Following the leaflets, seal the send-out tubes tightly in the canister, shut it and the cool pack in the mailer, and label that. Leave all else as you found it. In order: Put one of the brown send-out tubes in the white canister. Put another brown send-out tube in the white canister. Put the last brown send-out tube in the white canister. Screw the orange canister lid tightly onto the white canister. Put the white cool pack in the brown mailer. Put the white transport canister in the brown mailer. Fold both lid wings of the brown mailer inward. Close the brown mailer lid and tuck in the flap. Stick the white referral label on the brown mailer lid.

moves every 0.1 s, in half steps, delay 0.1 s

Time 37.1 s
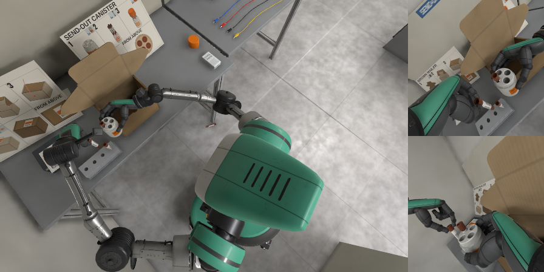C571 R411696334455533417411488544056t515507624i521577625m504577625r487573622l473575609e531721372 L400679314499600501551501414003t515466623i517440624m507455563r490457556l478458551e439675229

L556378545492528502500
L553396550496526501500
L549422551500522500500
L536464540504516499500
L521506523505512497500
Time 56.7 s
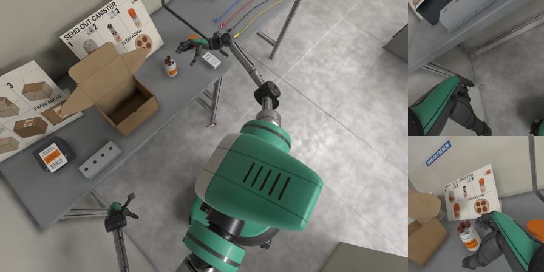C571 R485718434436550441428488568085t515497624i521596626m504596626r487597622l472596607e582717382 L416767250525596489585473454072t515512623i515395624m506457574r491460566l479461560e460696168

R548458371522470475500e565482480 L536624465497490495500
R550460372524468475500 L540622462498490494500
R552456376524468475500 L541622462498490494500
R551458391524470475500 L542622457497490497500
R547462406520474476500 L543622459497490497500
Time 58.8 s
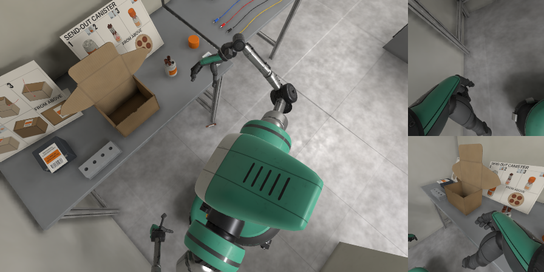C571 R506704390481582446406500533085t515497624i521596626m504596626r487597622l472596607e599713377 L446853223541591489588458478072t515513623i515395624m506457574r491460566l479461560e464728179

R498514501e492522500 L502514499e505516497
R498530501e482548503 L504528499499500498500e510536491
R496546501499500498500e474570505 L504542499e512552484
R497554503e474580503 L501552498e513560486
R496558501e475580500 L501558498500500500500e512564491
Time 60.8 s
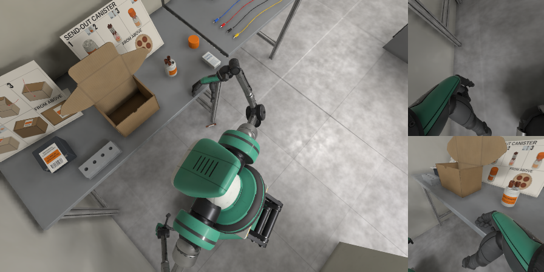C571 R506741391477583449406495535085t515497624i521596626m505597626r493599620l472596607e580772383 L446894222541590489588457477072t515513623i515395624m506457574r491460566l479461560e467773171

Rr493497503e498502499
Rr492496503
hold
Rr492494503
Rr492493503 Li506492497m499505500r500504501
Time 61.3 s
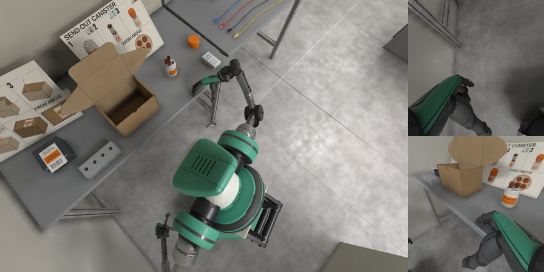C571 R506740391476583449406495534085t515497624i521596626m505597626r491600620l472596607e580773382 L446893222541591489588458477072t515513623i515395624m506457574r491460566l479461560e468774171

Rr491493503 Li507494498m499501505r499500506
Rr491492503 Li507494498m499497508r499499507
Rr492492503 Li504494497m500497508r498498508
Rr492491502 Lm500496508r499498508
Rr492491502 Li501494497m500496508r499497508
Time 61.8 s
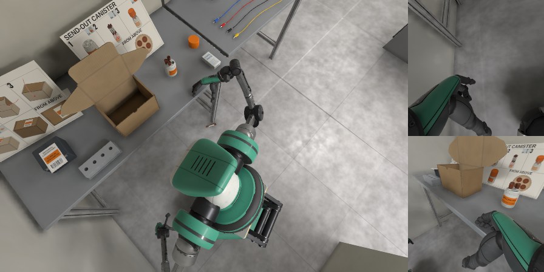C571 R506740390476583449406494534085t515497624i521596626m504597626r491599621l472596607e579773383 L446893222541591489588458477075t515512623i523389622m506456584r489460577l479461560e468774171

Lm499495508r500496508
Rr491490502 Lm500495508r500496508
Li500494497m500494508r500495508
Rr491490503 Lm500493507r500494507
Rr490489503 Li500494497m499493507r500494507
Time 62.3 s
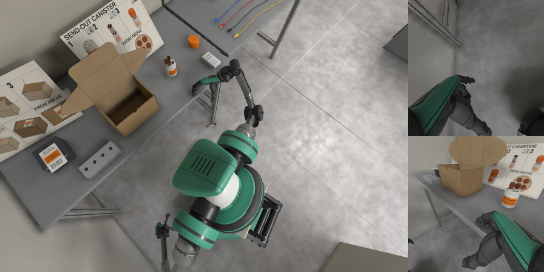C571 R506740390476583449406494534085t515497624i521596626m504597626r490599621l472596607e579773383 L446893222541591489588458477083t515513623i524383619m505447597r488453590l479461560e468774171

Li501495497m500492507r500493507
Rr490488502 Li501495496m500492506r500493507
Li501495496m500491506r499492506
Rr490487502 Li500495496m500491506r499492506
L501500502m500490505r499491506
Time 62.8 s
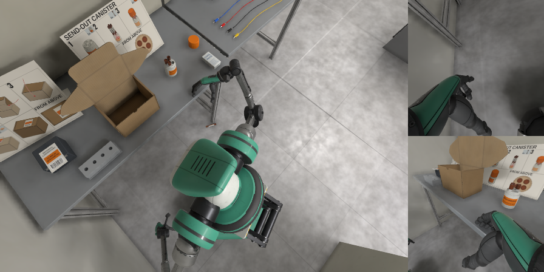C571 R506740390476583449406493533085t515497624i521596626m504597626r489598621l472596607e579773383 L446893222541591489588458477091t515513623i524379617m505434608r488441600l479461560e468774171

Li500494496m500490505r500491505
L499500502m500489504r500490505
Rr490487502 L499500502i501495496m500489503r500490504
Rr490486502 Li501495496m500488503r499489503
Li501495496m500488502r499489503
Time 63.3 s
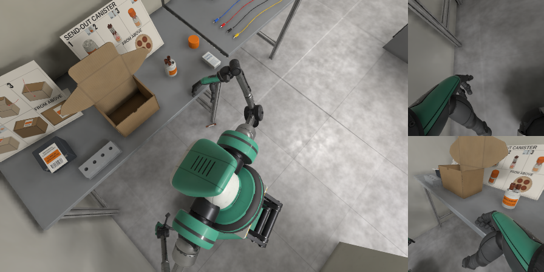C571 R506740390476583449406493533085t515497624i521596626m504597626r488598621l472596607e579773383 L446893223541591489588458477096t515512623i525376615m505416614r487426608l479461560e468774171

Lm500490502r499489502
R498518501 L504506501i500495496m500493502r499488501
R498496501r491485503 L514520498499504498500i500495496m500495502r499488501
R509484495491502488500 L524536498499508496500m500496502r499488500
R529484486490506492500r494486502 L532546497497510495500i501495496m500496502r500488499
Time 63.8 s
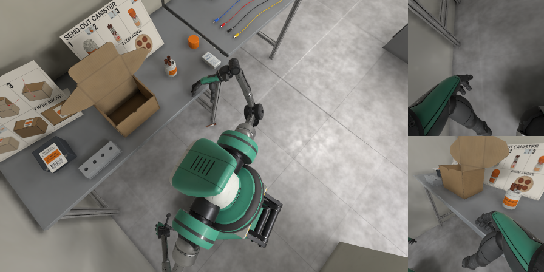C571 R506738390478582448406496533085t515497624i521596626m504597626r481591623l471595607e579770384 L448897222542590488587456475096t515513623i525373613m505404618r486407611l479461560e469776172

R549504468487508497500r496492500e524522473 L537552498497510495500i501495496m500496502r500488498
R561540450480506501500r502503499e549548435 L538554496498510494500i501495496m500496502r500489499
R557580443471500502500r505509498l503503499e570562400 L538554496498510494500i500495496m500496502r499492499
R535610445465494501500r506508499e572560381 L538554496498510494500i500495496m500496501r499494500
R506628453463488500500r503507499l502501499e562544384 L538556496497510495500i500495496m500495501r499495500
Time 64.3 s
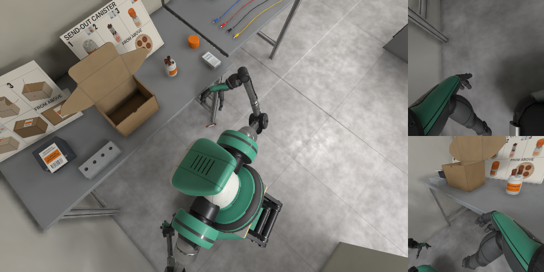C571 R518750378476571434407502536085t515497624i521596626m504597626r485592622l471597606e591782367 L457910221545587482582451469096t515513623i525367609m505397621r485391609l479461560e473786178

R481634462463486500500r503505499e538536403 L538556496497510495500i501495495m500495501r500496501
R463634469463488502500 L538556496497512495500i501495495m500496501r500496500
R450632474465488501500 L538556496498512494500m500496501r500496500
R441632474469488500500 L538554496498510494500i500495495m500496501r500496500
R436628476473490499500 L538552496497510495500i500496495m500496501r500496500
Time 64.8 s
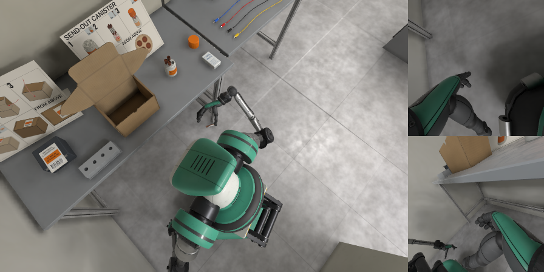C571 R510782369485547413403511522085t515497624i521596626m504597626r488597622l472597606e594790351 L467924220548584476576446462096t515513623i526363604m505390622r485384610l479461560e476795186

R431626475475492499500 L532546497497508497500i500496495m500495500r500496500
R429626476477494500500 L522534498499506496500i501496495m500495500r500496500
R431626473481494499500 L514520496499504498500m500495500r499496499
R432624471485496498500 Lm499496500r499496499
R433622466489498497500 L504502499i500496495m499496500r499496499
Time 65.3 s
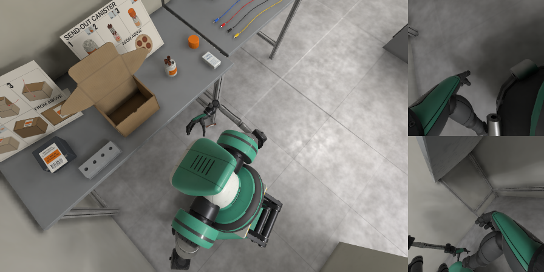C571 R493812362492528404402515513085t515497624i521596626m504597626r488597622l472597606e584797351 L472931219549583473572444459096t515513623i526360602m504382623r484377609l479461560e478799193

R434622464491502498500 Li500496495m500496500r500496499
R439624458497504497500 Lr500496499
R446624453501506496500 Li501496495r500496499
R452620447507508494500 Li501496495r500496499
R460618443513512494500 Li501496495r500496499
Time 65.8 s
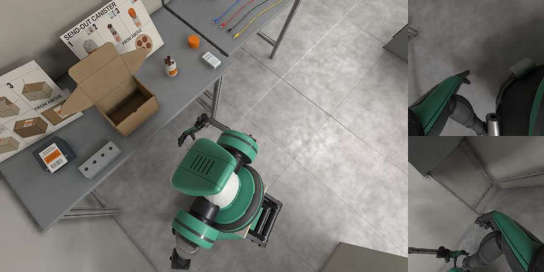C571 R479843351490524403403519514085t515497624i521596626m504597626r488597622l472597606e571805346 L472931220549583473572444459096t515513623i527358599m504378623r484370607l479461560e478799193

R466616437519516493500 Li500496495r500496498
R474616428525520493500 Li500496495r500496498
R484614424531524492500 Lr500496498
R491610420537528490500e525500437 Lr500496498
R496606416541530491500e536492455 Li501500500r499496498
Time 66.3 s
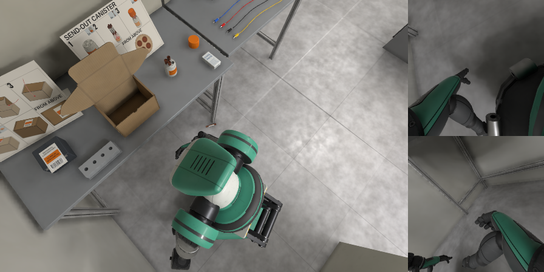C571 R473873333477545414408520535085t515497624i521596626m504597626r488597622l472597606e570808331 L472931220549583473572444459096t515513623i527354594m504378623r483363604l479461560e478799193

R502600415543530490500e536488465 Li500501500r499496497
R506586422541530491500e527492468 Lr499496497
R506566438535526493500e515494471 Li499502502r500496496
R505544457526518497500e506498476 Lr500496497
R503526474518512497500e499500480 Li500501502r500497497
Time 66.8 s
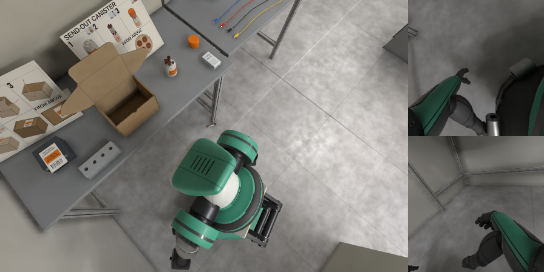C571 R473893317465570438419510558085t515497624i521596626m504597626r488597622l472597606e575806324 L472931220549583473572444459096t515513623i526356596m504378623r482356599l479461560e478799193

R503520481512508499500e497500480
R500514484510506499500e495500474
R503514487508504498500e495500474
Re497500482
hold
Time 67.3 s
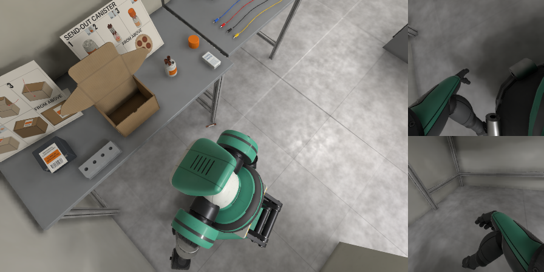C571 R474897313463575446422507562085t515497624i521596626m504597626r488597622l472597606e575806319 L472931220549583473572444459096t515513623i527356597m504378623r482355597l479461560e478799193

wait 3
R500500500 L499500498
L501500498
hold
R498500501
hold
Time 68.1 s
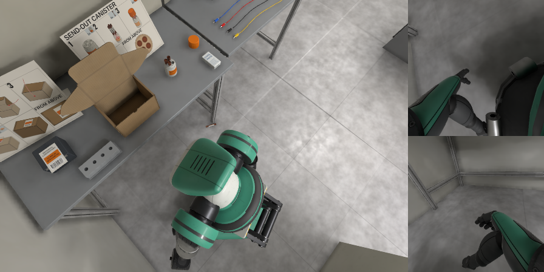C571 R474897313463575446422507562085t515497624i521596626m504597626r488597622l472597606e575806319 L472931219549583473572444459096t515513623i527356597m504378623r482355597l479461560e478799193

R500500500 L500500500
Lt500502499
Lt502492501
Lt503486502
Lt503477505
Lt505484503
